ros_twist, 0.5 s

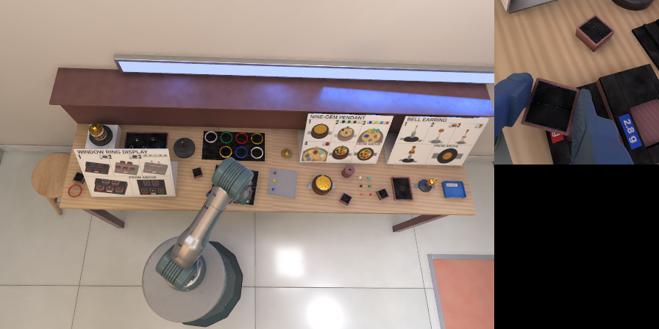R 439 -66 66, 29 52 -81, 83 -56 -6, 48. Base. Camera -17 -205 1630, 36 0 -93, 12 -99 4

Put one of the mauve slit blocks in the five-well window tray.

twist: {linear: {x: -0.013, y: -0.170, z: 0.007}, angular: {x: -0.05, y: 0.05, z: -1.07}}
gripper: {position: 0.040}
cmd_vel: {linear: {x: 0.000, y: 0.000}, angular: {z: 0.000}}
